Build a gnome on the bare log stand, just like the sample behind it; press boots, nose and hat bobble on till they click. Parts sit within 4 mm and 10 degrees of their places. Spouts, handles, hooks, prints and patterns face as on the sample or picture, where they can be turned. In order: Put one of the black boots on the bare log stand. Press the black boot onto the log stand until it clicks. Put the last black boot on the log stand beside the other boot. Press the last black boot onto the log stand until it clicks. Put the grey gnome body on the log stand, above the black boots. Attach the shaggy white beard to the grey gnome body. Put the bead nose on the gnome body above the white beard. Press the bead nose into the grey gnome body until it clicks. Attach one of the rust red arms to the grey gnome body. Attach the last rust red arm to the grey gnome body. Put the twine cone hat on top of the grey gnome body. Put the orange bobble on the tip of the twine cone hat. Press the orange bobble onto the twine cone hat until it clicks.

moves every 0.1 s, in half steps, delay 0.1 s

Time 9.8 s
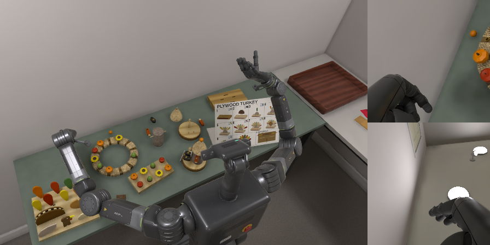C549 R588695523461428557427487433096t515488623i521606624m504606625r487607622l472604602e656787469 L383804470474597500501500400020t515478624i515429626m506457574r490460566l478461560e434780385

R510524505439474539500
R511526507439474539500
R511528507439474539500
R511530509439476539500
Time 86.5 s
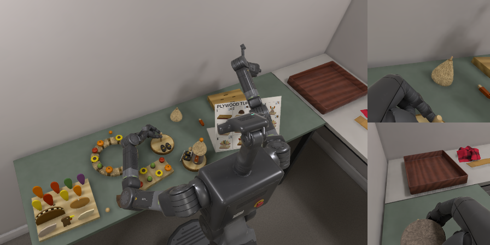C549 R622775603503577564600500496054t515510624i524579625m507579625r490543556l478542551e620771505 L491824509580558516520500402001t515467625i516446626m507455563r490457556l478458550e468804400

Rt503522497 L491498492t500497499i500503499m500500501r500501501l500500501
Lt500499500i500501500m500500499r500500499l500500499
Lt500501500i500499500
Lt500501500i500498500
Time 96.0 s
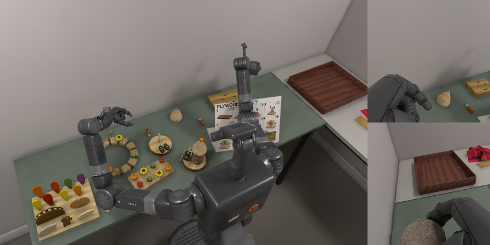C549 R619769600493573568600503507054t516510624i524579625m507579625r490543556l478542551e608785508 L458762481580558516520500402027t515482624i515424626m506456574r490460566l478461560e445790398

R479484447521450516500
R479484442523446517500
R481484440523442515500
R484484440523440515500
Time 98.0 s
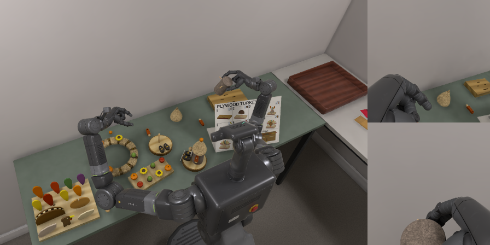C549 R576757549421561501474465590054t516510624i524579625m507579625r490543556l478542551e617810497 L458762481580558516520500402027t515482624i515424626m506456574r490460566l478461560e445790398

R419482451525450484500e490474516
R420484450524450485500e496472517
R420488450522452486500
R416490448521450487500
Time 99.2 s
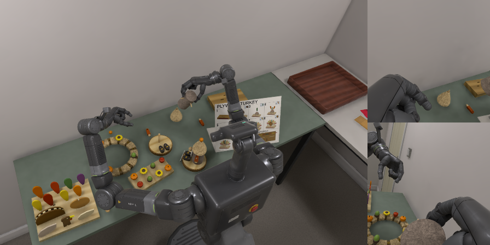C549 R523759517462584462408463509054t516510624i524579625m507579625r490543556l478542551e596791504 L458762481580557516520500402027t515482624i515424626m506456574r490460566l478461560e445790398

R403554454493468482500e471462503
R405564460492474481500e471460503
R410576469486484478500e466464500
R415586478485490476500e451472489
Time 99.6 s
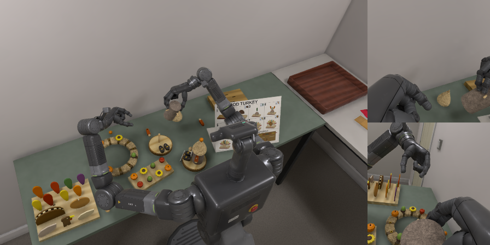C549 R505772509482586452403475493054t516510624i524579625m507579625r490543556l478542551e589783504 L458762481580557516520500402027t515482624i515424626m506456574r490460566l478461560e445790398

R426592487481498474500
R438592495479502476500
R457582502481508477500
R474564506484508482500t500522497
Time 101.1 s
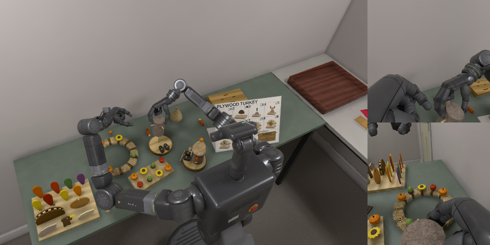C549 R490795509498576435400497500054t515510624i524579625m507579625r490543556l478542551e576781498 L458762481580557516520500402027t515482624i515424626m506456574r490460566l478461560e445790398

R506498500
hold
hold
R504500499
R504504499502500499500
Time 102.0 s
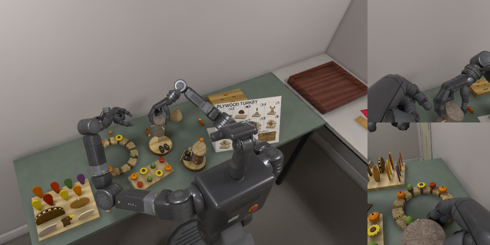C549 R491797509499577436400498500054t515510624i524579625m507579625r490543556l478542551e576783498 L458762481580557516520500402027t515482624i515424626m506456574r490460566l478461560e445790398

R504510499
R504508499
R503504497
R503502500
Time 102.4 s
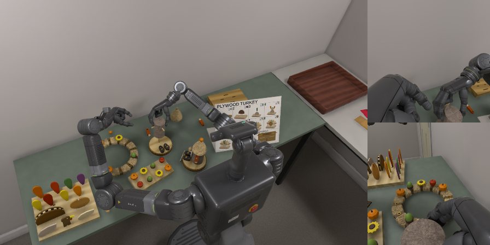C549 R491800509499577436400499500054t515510624i524579625m507579625r490543556l478542551e577784498 L458762481580557516520500402027t515482624i515424626m506456574r490460566l478461560e445790398

hold
hold
R503498497
hold
hold
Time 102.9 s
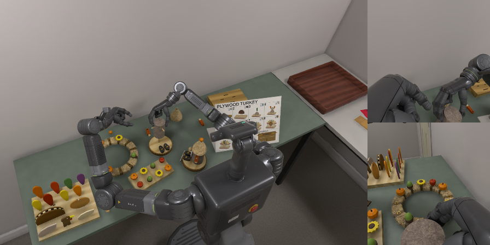C549 R491800509499577436400499500054t515510624i524579625m507579625r490543556l478542551e577784498 L458762481580557516520500402027t515482624i515424626m506456574r490460566l478461560e445790398

R503502500
R503508500t503522497i498489499
R503520497
R503528497
R503538497502500499500
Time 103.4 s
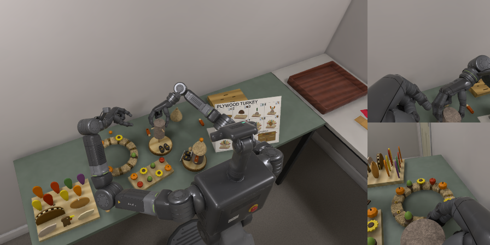C549 R491802509499577436400499500054t517510624i524579626m507579625r490543556l478542551e577785498 L458762481580557516520500402027t515482624i515424626m506456574r490460566l478461560e445790398

R503544500
R503548497
R503544497
R503536497t500522497
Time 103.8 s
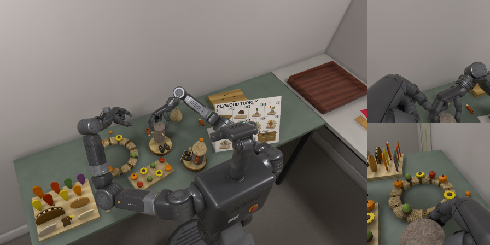C549 R491812509500577437400499500054t517510624i523580626m507579625r490543556l478542551e577789496 L458762481580557516520500402027t515482624i515424626m506456574r490460566l478461560e445790398

R503528500
R503516500
R503508497
R503502497
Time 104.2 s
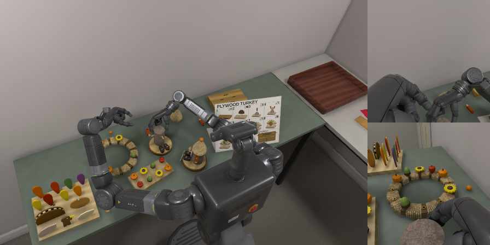C549 R491817509500577437400499500054t516510624i523579626m507579625r490543556l478542551e577791495 L458762481580557516520500402027t515482624i515424626m506456574r490460566l478461560e445790398

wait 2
Rt500511499i500494499m500495499
Rt500499500i500499500m500499500
Ri500501500m500501500
Rt500499500i499502500m500502500
Rt500499500i500503500m500503500
Rt500498500i500503500m500503500
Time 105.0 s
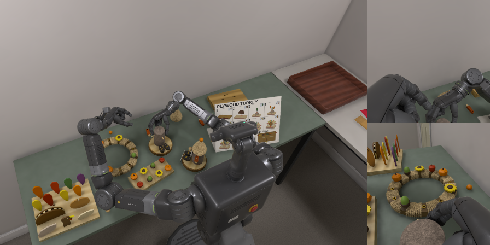C549 R491817509500577437400499500060t516507624i524582626m507582625r490543556l478542551e577791495 L458762481580557516520500402027t515482624i515424626m506456574r490460566l478461560e445790398

Rt499496500i500506500m500506500r500499504l500499503
Rt499498500r500499503
Rr500498506l501498506
Rr500499504
R503496500r500500504l500500503
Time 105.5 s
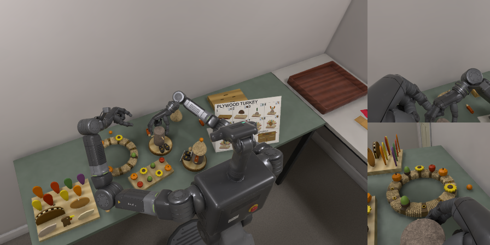C549 R491818509500577437400499500067t515505624i524588626m507588625r490541561l478540556e577791495 L458762481580557516520500402027t515482624i515424626m506456574r490460566l478461560e445790398

R503494503t500501500r500500503l500500502
R502488506
R502480512r500500502
R503470521r500500502l501500501
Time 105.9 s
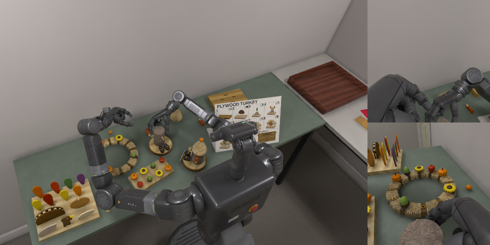C549 R491817510500577437400499500067t515506624i524588626m507588625r490541564l478539558e576789496 L458762481580557516520500402027t515482624i515424626m506456574r490460566l478461560e445790398

R502460530r500499501
R503458531r500499501e477432507
R502458530e472424501
R504466526e468426493
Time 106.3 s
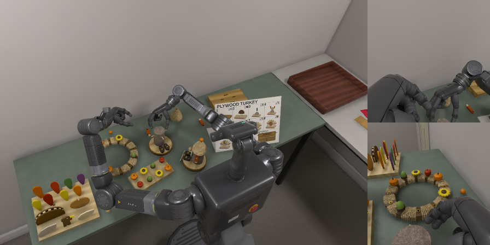C549 R491811514500577436400499500067t515506624i524588626m507588625r490540566l479539559e573781496 L458762481580557516520500402027t515482624i515424626m506456574r490460566l478461560e445790398

R503474516e463436487
R505484509
hold
hold
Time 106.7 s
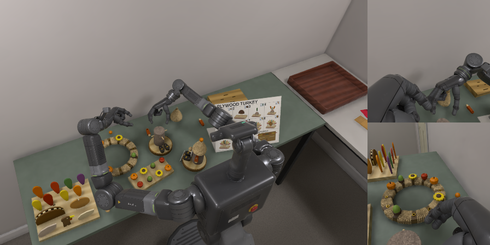C549 R491806519500577437400499500067t515506624i524588626m507588625r490540566l479539559e567769495 L458762481580557516520500402027t515482624i515424626m506456574r490460566l478461560e445790398

hold
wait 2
Rt500499500i500501500m500499500
Rt499496500i498506500m499488496
Rt499489500i495512500m498466480
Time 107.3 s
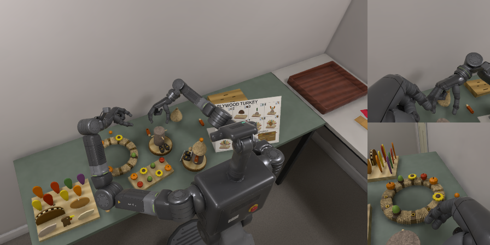C549 R491806519500577437400499500067t515504624i523590626m506584624r490540566l479539559e567769495 L458762481580557516520500402027t515482624i515424626m506456574r490460566l478461560e445790398

Rt500485499i494514499m499461462
Rt500487499i494511498m501472460
hold
Rm501497490
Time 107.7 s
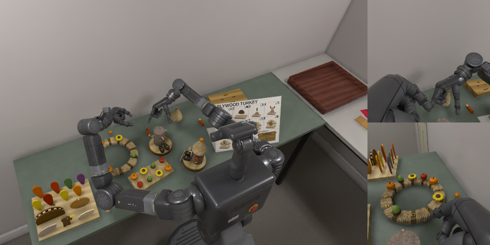C549 R491806519500577437400499500071t515489623i516605624m506544584r490540566l479539559e567769495 L458762481580557516520500402027t515482624i515424626m506456574r490460566l478461560e445790398

Rm500499494
Rm500500495
R505490496t500509502i499495502
R505478496t500515502i499489502
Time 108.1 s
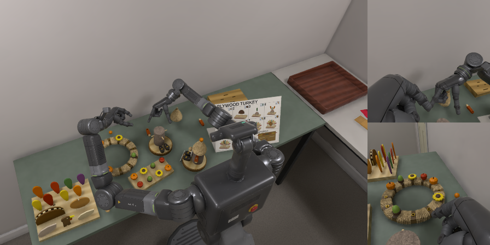C549 R491806519500577437400499500071t515488623i515605624m506543575r490540566l479539559e567769495 L458762481580557516520500402027t515482624i515424626m506456574r490460566l478461560e445790398

R505458496i500489501
R506434495i500488496
R509418489i500490491e529480522
R517414477t500499499
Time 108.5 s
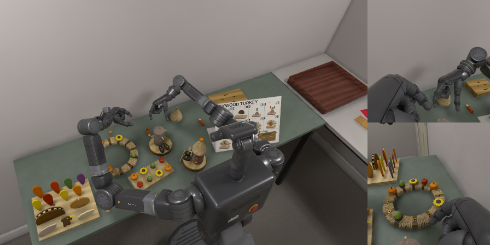C549 R491797519499577437400499500047t515504627i515589623m506543574r490540566l479539559e569768496 L458762481580557516520500402027t515482624i515424626m506456574r490460566l478461560e445790398

R524422466t500487498i500496493
R533428449t500498500i500497499
R540434432t500497499i500499498
R546442424t500506499i500499497e570520530
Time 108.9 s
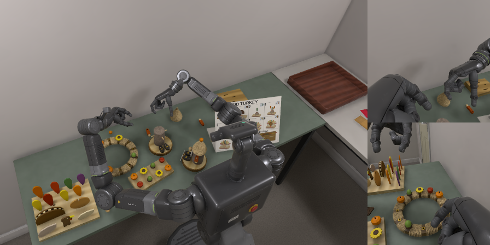C549 R495782511500578437400499500050t515498625i515582616m506543574r490540566l479539559e580768503 L458762481580557516520500402027t515482624i515424626m506456574r490460566l478461560e445790398

R546450424t500507497i500500497e555518521
R536462440t500510491e536514511
R525474458
R513486478t500504492
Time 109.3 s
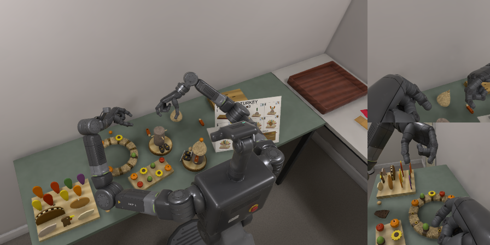C549 R502774499499578437400499500040t515508619i515582613m506543574r490540566l479539559e592772507 L458762481580557516520500402027t515482624i515424626m506456574r490460566l478461560e445790398

R508492491t500506499i501495499r500500499
Rt500499501i500500501r499500500
Rt500501497i500501500
hold
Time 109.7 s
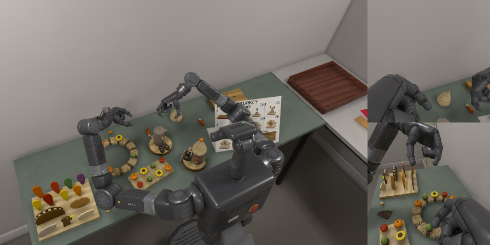C549 R503773497500577437400499500036t515511615i515581613m506543574r490540566l479539559e593773507 L458762481580557516520500402027t515482624i515424626m506456574r490460566l478461560e445790398

Ri500501500 B499498500
Rt500500499 B496490500
Rr501500500 B492478500
B487464501
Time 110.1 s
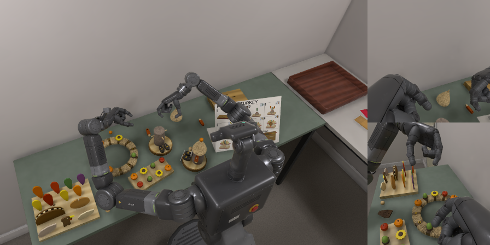C549 R506773497500577437400500500036t515512612i515582613m506543574r490540566l479539559e597773508 L460762481581557517520500402027t515482624i515424626m506456574r490460566l478461560e449790399

B483453501
B481445501
B479442500
B479441501
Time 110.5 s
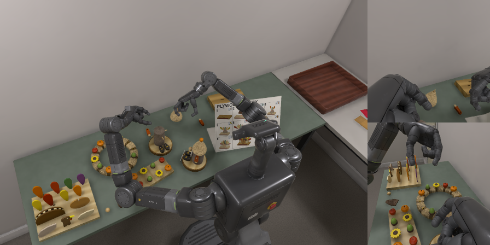C549 R528773501500577437400499500036t515512612i515582613m506543574r491540566l479539559e614773511 L482761484580558517520500402027t515482624i515424626m506456574r490460566l478461560e465790401

B480444501
B482450501
B485460500
B489471500
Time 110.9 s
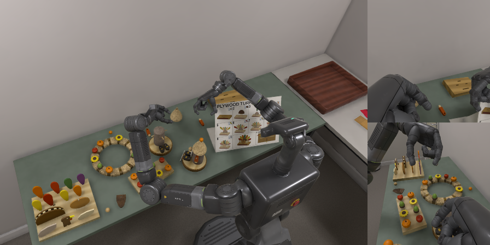C549 R551773504500577437400499499036t515512612i515582613m506543574r491540566l479539559e638773515 L506762488580558517521500402027t515482624i515424626m506456574r490460566l478461560e490790405

B494484500
hold
hold
hold
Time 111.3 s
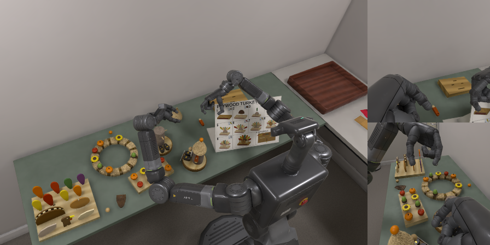C549 R557773505500577437400499499036t515512612i515582613m506543574r491540566l479539559e646773516 L512762489580558517521500402027t515482624i515424626m506456574r490460566l478461560e499790406

hold
hold
hold
hold
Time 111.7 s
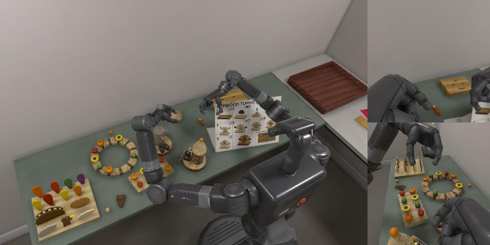C549 R557773505500577437400499499036t515512612i515582613m506543574r491540566l479539559e646773516 L511762489580558517521500402027t515482624i515424626m506456574r490460566l478461560e498790406

hold
hold
hold
hold
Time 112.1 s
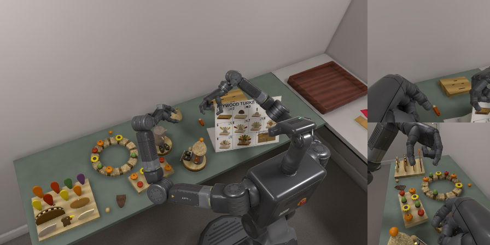C549 R556773505500577437400499499036t515512612i515582613m506543574r491540566l479539559e646773516 L511762489580557517521500402027t515482624i515424626m506456574r490460566l478461560e498790406

R512490498501500502500
R520482499504500502500
R532470504507502502500
R547462512510502505500
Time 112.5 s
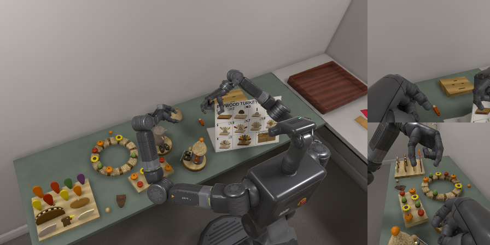C549 R558771505499578438400499499036t515512612i515582613m506543574r491540566l479539559e647773516 L511762489580557517521500402027t515482624i515424626m506456574r490460566l478461560e498790406

R566460531515502508500
R580466550519504510500
R587478568523504512500
R587488578524504513500
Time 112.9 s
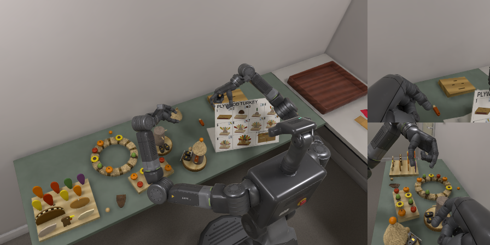C549 R570765512494584447400494502036t515512612i515582613m506543574r491540566l479539559e657770519 L511762489580557517521500402027t515482624i515424626m506456574r490460566l478461560e498790406

R587500584524504513500
R585508585525504511500e575502502
R585514585526504509500
R583518585528504508500
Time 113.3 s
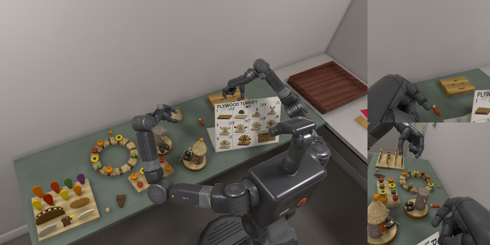C549 R586766528486591462401485502036t515512612i515582613m506543574r491540566l479539559e671771520 L511762489580557517521500402027t515482624i515424626m506456574r490460566l478461560e498790406

R581524583526504506500
R581528583526504506500
R581530580527502504500
R580534579528502502500
